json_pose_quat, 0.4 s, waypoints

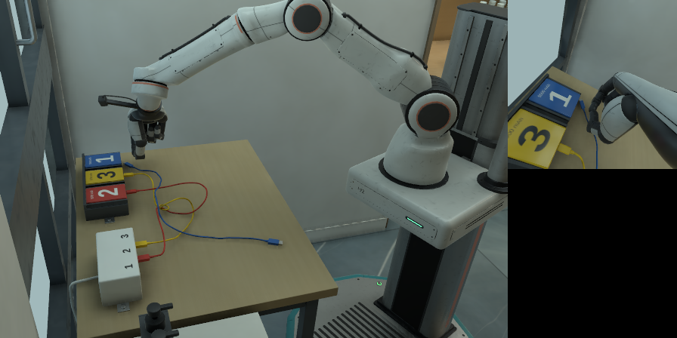R 528 -589 44, 14 4 -99, -42 -90 -10, 0, tips 21 60 153, 28 74 157, 9 64 89, -14 60 80, -32 59 72. Base. Camera 1055 572 773, -55 -66 -52, -78 62 4
{"arm": {"position": [0.528, -0.589, 0.044], "rotation": [0.038, -0.973, 0.220, -0.065], "gripper": 0.000, "thumb": [0.021, 0.060, 0.153], "index": [0.028, 0.074, 0.157], "middle": [0.009, 0.064, 0.089], "ring": [-0.014, 0.060, 0.080], "little": [-0.032, 0.059, 0.072]}, "base": [0.000, 0.000, 0.000]}

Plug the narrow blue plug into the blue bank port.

{"arm": {"position": [0.524, -0.587, 0.043], "rotation": [0.038, -0.973, 0.220, -0.064], "thumb": [0.024, 0.059, 0.153], "index": [0.028, 0.073, 0.156], "middle": [0.009, 0.063, 0.094], "ring": [-0.014, 0.059, 0.084], "little": [-0.030, 0.057, 0.076]}}
